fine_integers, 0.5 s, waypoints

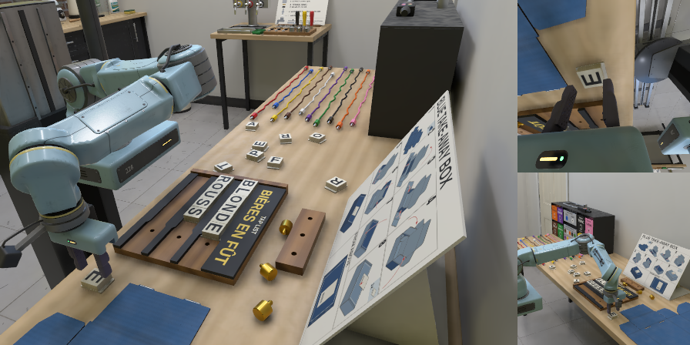R 400 -418 42, 1 1 -100, -100 0 -1, 42. Base. Camera 868 -736 473, -34 80 -49, 93 38 -4
40024,-41752,4243,-22185,22110,0,4176,0,0,0

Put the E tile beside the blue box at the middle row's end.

39885,-41818,2193,-22181,22113,-6,4176,3,3,0
